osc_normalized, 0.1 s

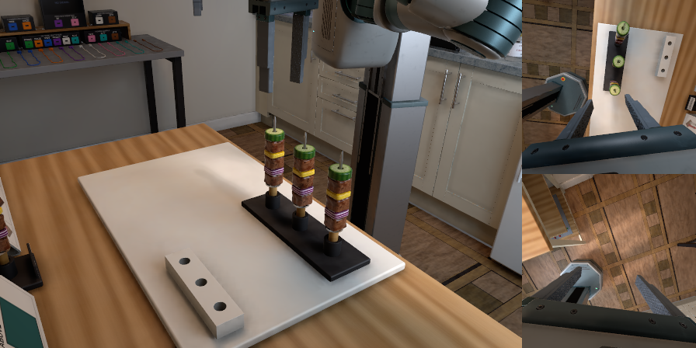R 450 -368 294, 0 0 -100, -14 -99 0, 128. L 382 507 279, 1 -1 -100, 81 58 0, 75. Base. Camera 591 1272 496, -20 -87 -46, -98 21 1

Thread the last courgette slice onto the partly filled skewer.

[-0.003, -0.002, 0.001, 0.000, 0.000, 0.000, -1.00, -0.019, -0.019, 0.015, 0.000, 0.000, 0.000, -0.17, 0.000, 0.000, 0.000]
